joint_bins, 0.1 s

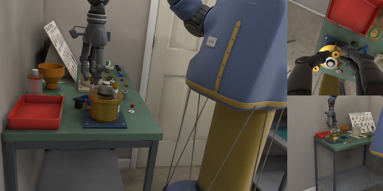R joints 129 17 -127 109 -56 28 -93, 712 -30 162, 0 0 -100, 1 -100 0, 28, tips 0 -26 177, 15 25 178, -15 25 178. Torso joints 624. Camera 1015 742 400, -53 -78 -33, -85 52 13

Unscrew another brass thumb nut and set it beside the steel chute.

125 130 133 127 122 127 164 47 128 128 128 128 128 128 128 128 128 128
